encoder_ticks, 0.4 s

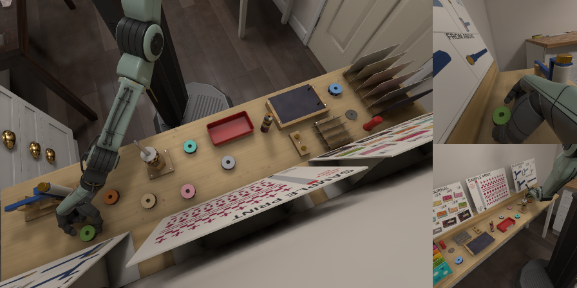R joints 100 32 42 -38 -25 104, -72 -759 29, 23 -66 -72, -94 -33 0, 40, tips 19 16 149, 19 96 150, 8 53 89, -14 49 79. Torso joints 702. Base. Camera 359 -653 740, -12 34 -93, 97 22 -4
3180,2407,2531,1614,1764,3234,40,19,16,149,19,96,150,8,53,89,-14,49,79,702,0,0,2048

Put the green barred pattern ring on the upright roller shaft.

3176,2439,2446,1528,1800,3330,30,19,22,149,19,89,150,8,53,89,-14,49,78,702,0,0,2048
